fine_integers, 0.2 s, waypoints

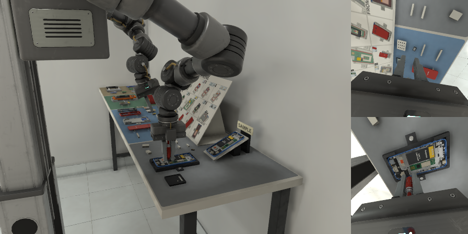R 313 17 41, 0 0 -100, 100 -1 0, 15. L 338 348 133, 35 5 -94, -94 1 -35, 22. Base. Camera 106 -773 430, 27 92 -29, 96 -28 0
31325,1717,4147,22326,22080,59,1475,33797,34756,13296,-20050,20082,-3036,2213,0,0,0

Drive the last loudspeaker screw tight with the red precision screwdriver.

31312,1755,4055,27471,15186,46,41,33813,34801,13269,-20051,20084,-3038,2213,0,0,3
